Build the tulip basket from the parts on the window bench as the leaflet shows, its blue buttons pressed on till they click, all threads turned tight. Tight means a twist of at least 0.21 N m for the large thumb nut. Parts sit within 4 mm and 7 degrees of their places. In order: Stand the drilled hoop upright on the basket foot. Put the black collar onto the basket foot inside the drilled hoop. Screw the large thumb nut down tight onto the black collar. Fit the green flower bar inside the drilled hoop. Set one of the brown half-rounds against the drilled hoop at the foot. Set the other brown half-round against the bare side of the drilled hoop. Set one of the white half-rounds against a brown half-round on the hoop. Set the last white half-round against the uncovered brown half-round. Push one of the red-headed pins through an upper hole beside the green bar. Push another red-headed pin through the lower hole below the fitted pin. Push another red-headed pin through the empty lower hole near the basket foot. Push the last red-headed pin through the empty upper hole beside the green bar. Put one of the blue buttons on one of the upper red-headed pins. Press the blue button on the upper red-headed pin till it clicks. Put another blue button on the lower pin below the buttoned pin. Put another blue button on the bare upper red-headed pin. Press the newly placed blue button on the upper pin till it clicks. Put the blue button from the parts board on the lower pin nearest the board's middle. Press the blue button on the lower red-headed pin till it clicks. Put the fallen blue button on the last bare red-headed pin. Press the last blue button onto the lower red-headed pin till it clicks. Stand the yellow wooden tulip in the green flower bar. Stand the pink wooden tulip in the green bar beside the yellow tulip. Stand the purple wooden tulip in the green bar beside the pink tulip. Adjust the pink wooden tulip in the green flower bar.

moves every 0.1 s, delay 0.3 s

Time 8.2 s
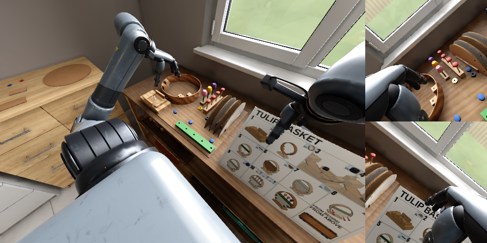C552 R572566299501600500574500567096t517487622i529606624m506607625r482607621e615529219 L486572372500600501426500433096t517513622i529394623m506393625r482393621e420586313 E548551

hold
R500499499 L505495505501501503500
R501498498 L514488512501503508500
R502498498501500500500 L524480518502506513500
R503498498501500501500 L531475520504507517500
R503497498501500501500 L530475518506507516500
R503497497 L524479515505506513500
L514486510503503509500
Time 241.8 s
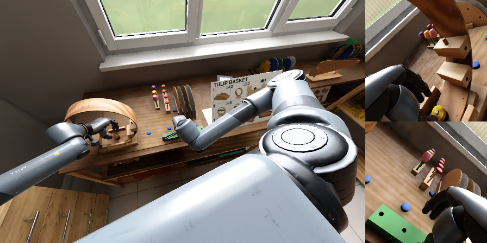C556 R497642335498600507477493597056t517511624i527583625m506583625r484583621e585561324 L413634327502600508478508403034t517478623i526428624m506428624r487460567e379561218 E475556

R501521499
R500518500
R499516500
R500513500e495505501
R500508501
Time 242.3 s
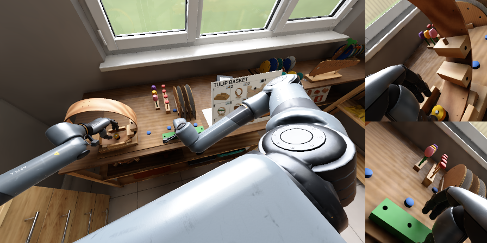C556 R497650334499600507478493597056t517511624i527583625m506583625r484583621e584566324 L413634327502600508478508403034t517478623i526428624m506428624r487460567e379561218 E475556

hold
R500500500
hold
Rt500504500i500497500m500497500r500497500
Rt500509500i499492500m500491500r501492500
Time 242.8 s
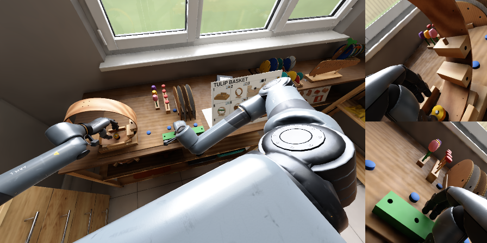C556 R497654334499600507478493597056t517511624i527583625m506583625r484583621e582567324 L413634327502600508478508403034t517478623i526428624m506428624r487460567e379561218 E475556

Rt500513500i499488500m500488500r501488500
Rt500511500i499488500m500488500r501488500
Rt500500499i500500499m500501500r500496500
Rt501509498i500498499m500501499r500498499
Rt502520495i500493498m500498498r500500499
Rt502523494i499489498m500495498r500496499
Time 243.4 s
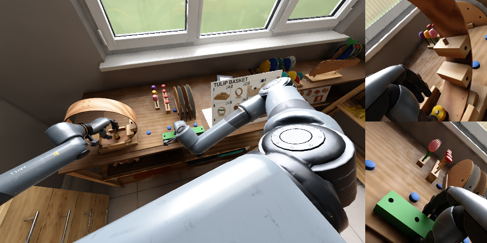C556 R497654334499600507478493597038t517518624i526572625m506572625r485572622e582567324 L413634327502600508478508403034t517478623i526428624m506428624r487460567e379561218 E475556

R500497500t501521495i499488498
R500487500t501523494i499484497m500491498
R500476500r500495499
R500471499t502524494
R500473500r500495499
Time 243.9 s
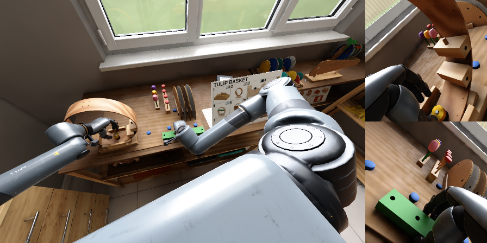C556 R497652334498600507478493597035t517522623i526573624m506573624r485573621e583566324 L413634327502600508478508403034t517478623i526428624m506428624r487460567e379561218 E475556

R500484500e501489502
R499494500
hold
hold
R493494510495500500500 L502498491504501499500
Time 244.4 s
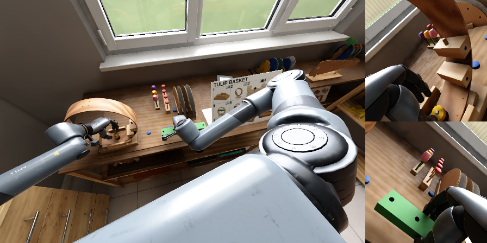C556 R497642334498600507478493597034t517521623i526572624m506572624r485572621e585561325 L413634327502600508478508403034t517478623i526428624m506428624r487460567e379561218 E475556

R486485521489500500500 L503495481508502498500
R485471525485501501500 L503491471511502497500
R487461523482501501500 L505489464513503496500
R490453519481500503500e503462502 L508494460513506495500
R494451515482500505500e506462498 L510500461513508496500
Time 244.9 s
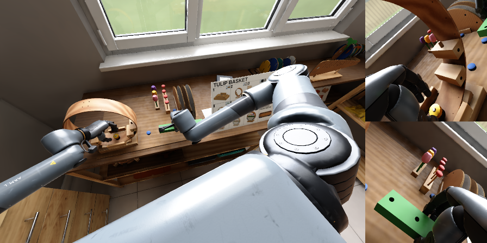C556 R493636341498600492479507597034t517521623i526572624m506572624r485572621e584554326 L414632320505598518477519405034t517478623i526428624m506428624r487460567e379561207 E475556

R497458512484501504500 L509504468511507497500
R498469510488501503500 L506506476508505497500
R499483506493500502500 L502504487504503498500
hold
R500500501
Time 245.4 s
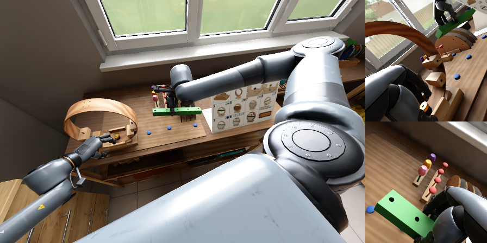C556 R489613349491593463478534591034t517521623i526572624m506572624r485572621e586539326 L418632304514591538469540414034t517478623i526428624m506428624r487460567e386564185 E475556

hold
hold
hold
R500500499
hold
R500500499
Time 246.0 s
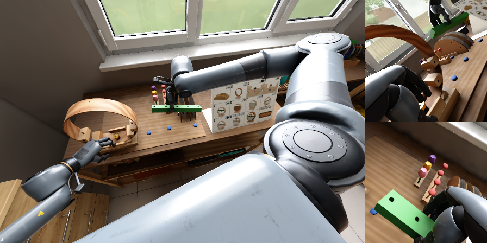C556 R489612349491592461478536591034t517521623i526572624m506572624r485572621e586538326 L418632302515591538468541415034t517478623i526428624m506428624r487460567e386564184 E475556

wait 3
R500498500 L500499500
R500494500e500494500 L500494500e500496499
R500487500e500487500 L500488500e500489499
R500481500e500482500 L500482500e500483500
R501476500e501480499 L501476499e500478500
R501478500e501480500 L501478499e500479500
